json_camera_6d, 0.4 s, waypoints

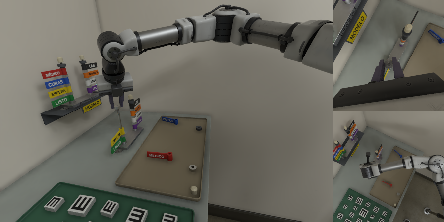R -187 -27 607, -16 66 73, 90 -20 38, 22. Camera 381, -5 -92 -38
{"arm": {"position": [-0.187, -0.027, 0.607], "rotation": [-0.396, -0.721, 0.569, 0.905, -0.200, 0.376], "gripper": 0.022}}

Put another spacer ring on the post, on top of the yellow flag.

{"arm": {"position": [-0.186, -0.017, 0.611], "rotation": [-0.396, -0.721, 0.569, 0.905, -0.200, 0.376], "gripper": 0.000}}
